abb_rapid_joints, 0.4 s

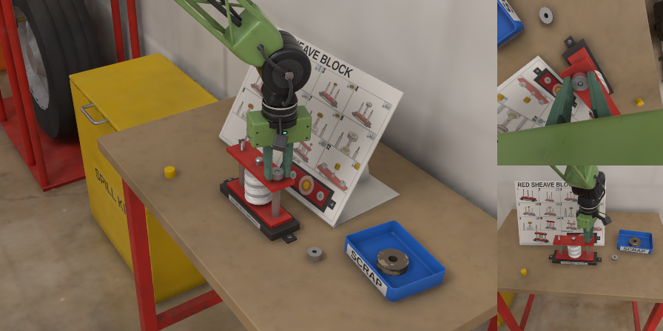R joints 8 46 90 0 44 88, 930 -128 123, 0 0 -100, -99 11 0, 25. Torso joints 687. Base. Camera 521 -1070 857, 29 77 -57, 94 -34 1
MoveAbsJ [8.3,45.8,90.4,-0.3,43.7,88.1], vmax, fine, tool0;
g_MoveTo 24.7;
Set_torso [687.0];
Set_base [0.0,0.0,0.0];

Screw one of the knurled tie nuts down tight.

MoveAbsJ [8.2,45.8,90.5,-0.3,43.8,125.9], vmax, fine, tool0;
g_MoveTo 0.0;
Set_base [-0.1,0.1,0.0];
